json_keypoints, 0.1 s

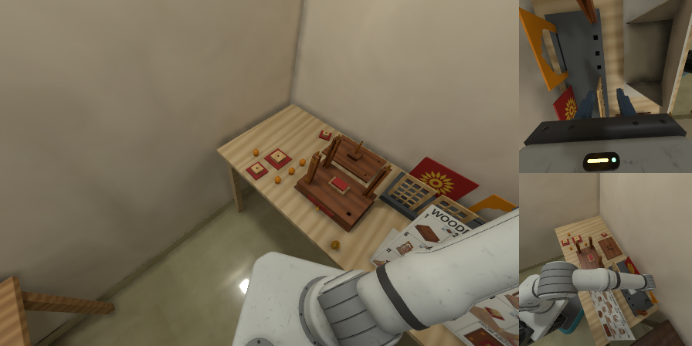R 424 -480 278, 0 1 -100, -84 54 0, 41. Base. Camera -5 169 819, 57 15 -81, 26 -97 0
{"arm": {"points": [423.5, -481.5, 397.5, 449.1, -496.7, 277.4, 398.2, -463.9, 277.7]}, "base": [0.0, 0.0, 0.000]}

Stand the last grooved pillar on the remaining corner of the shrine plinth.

{"arm": {"points": [398.3, -537.1, 392.3, 424.0, -553.2, 272.3, 373.1, -520.3, 272.4]}}
